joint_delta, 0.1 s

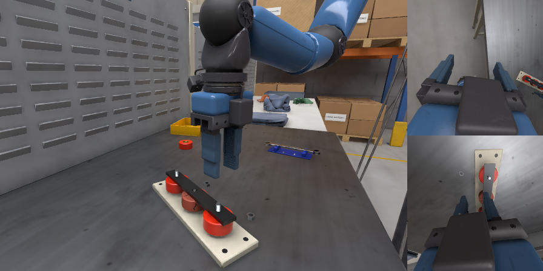R joints -22 34 65 0 -99 -93, 589 -5 99, 0 0 -100, 90 43 0, 38. L joints 28 8 137 0 -115 5, 443 408 284, 45 24 -86, 53 -85 4, 94. Torso joints 785. Base. Camera 722 308 248, -29 -91 -28, -95 31 0

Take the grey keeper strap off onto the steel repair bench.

R527548410500542543500 L501500501500499500500 B500500500
